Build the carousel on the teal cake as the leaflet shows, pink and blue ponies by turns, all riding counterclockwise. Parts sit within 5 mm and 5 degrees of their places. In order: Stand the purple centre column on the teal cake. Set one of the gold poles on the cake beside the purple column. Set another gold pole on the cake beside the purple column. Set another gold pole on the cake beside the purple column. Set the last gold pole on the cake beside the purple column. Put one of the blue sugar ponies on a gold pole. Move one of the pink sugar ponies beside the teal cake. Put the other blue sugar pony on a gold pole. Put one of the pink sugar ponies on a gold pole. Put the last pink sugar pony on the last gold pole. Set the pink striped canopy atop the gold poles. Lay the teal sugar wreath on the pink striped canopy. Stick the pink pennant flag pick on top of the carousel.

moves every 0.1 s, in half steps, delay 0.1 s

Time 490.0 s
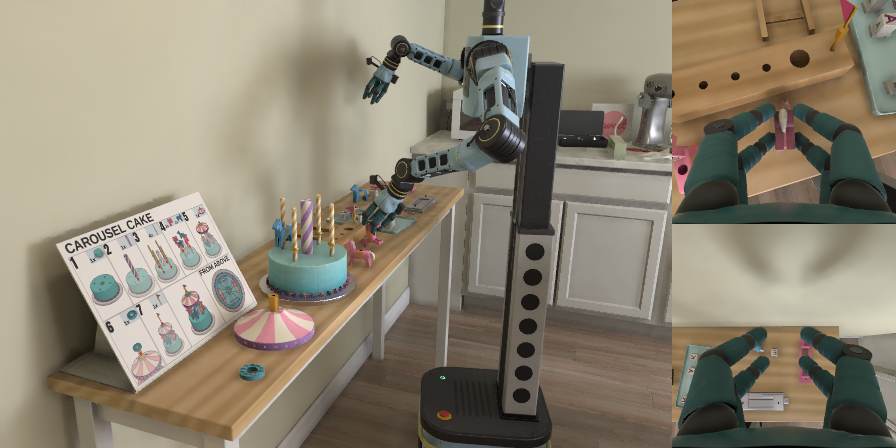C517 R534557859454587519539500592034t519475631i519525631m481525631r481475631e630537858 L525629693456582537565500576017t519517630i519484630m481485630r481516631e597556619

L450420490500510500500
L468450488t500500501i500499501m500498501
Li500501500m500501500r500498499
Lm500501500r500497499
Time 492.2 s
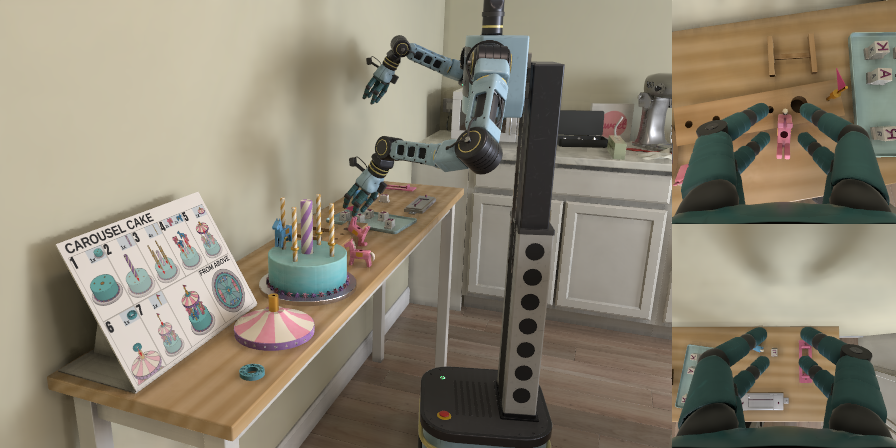C517 R534557859454587519539500592034t519475631i519525631m481525631r481475631e630537858 L514622703456585528554500584032t519524631i519476631m481476631r481524631e589567630

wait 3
L504512499496504493500
L504528499491506486500
L504550499491506486500
L504564499
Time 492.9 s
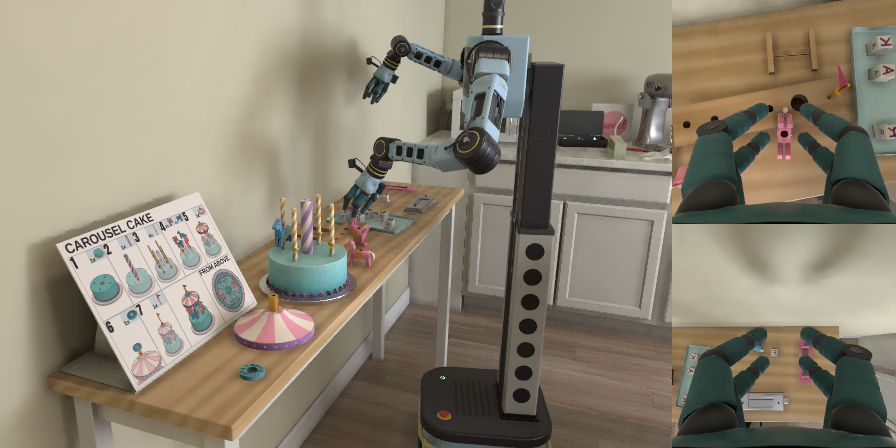C517 R534557859454587519539500592034t519475631i519525631m481525631r481475631e630537858 L514627703461588526556500583032t519524631i519476631m481476631r481524631e586568632

L504566499
L504560499
L502546499
L502532499
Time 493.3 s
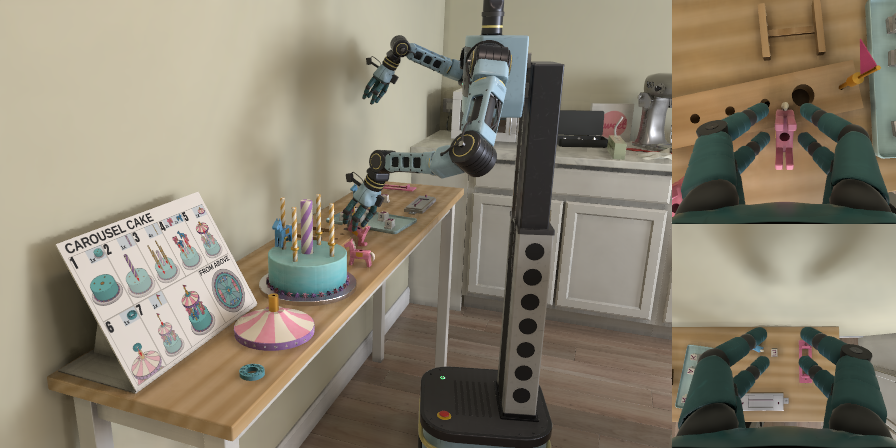C517 R533557859454587519539500592034t519475631i519525631m481525631r481475631e630537858 L514636704463589526557500582032t519524631i519476631m481476631r481524631e586570635

L500518500
hold
hold
hold
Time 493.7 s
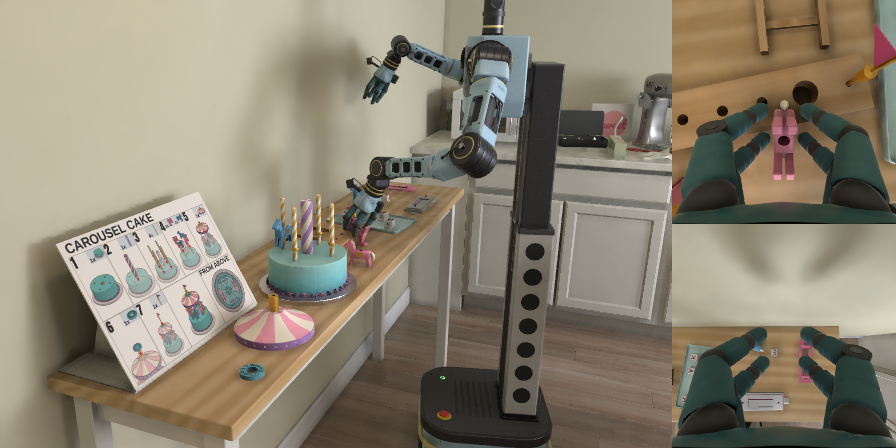C517 R534557859454587519539500592034t519475631i519525631m481525631r481475631e630537858 L514640704463589526557500582032t519524631i519476631m481476631r481524631e586571636

hold
L501498497
hold
L501496497
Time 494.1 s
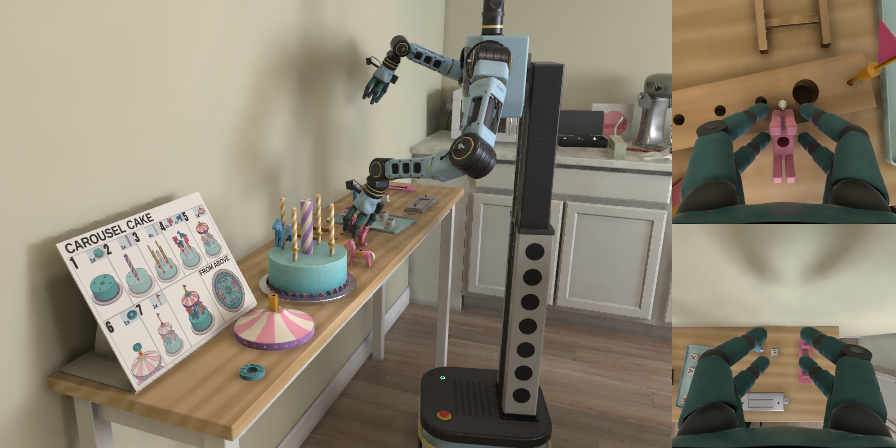C517 R534557859454587519539500592034t519475631i519525631m481525631r481475631e630537858 L514640704463589526557500582032t519524631i519476631m481476631r481524631e586571636

L501496497
hold
L501498497
hold
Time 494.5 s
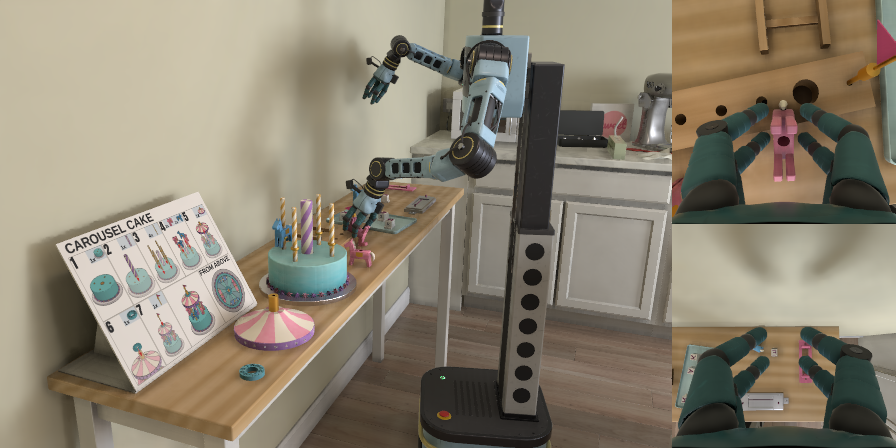C517 R534557859454587519539500592034t519475631i519525631m481525631r481475631e630537858 L514639703463589526557500582032t519524631i519476631m481476631r481524631e586571636

hold
Lm500504501r500496501
Lm500503501
Lm500503501r500495500
Lm500505500r500495500
hold
